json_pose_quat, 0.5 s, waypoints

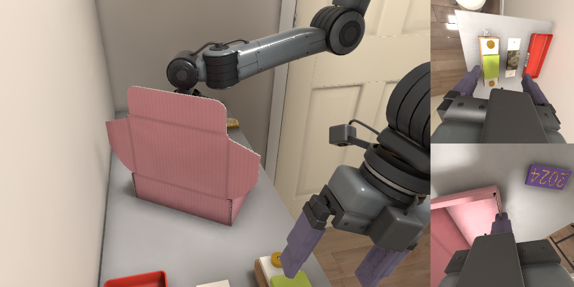R 499 -211 56, 0 0 -100, -58 -82 0, 2. L 398 258 176, 34 1 -94, 93 -13 34, 94. Camera 581 469 497, -18 -83 -52, -98 21 0
{"right": {"position": [0.499, -0.211, 0.056], "rotation": [0.000, -0.953, 0.302, -0.001], "gripper": 0.002}, "left": {"position": [0.398, 0.258, 0.176], "rotation": [0.109, 0.741, 0.649, 0.134], "gripper": 0.094}}

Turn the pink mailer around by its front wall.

{"right": {"position": [0.452, -0.199, 0.055], "rotation": [0.000, -0.845, 0.536, 0.000], "gripper": 0.000}}
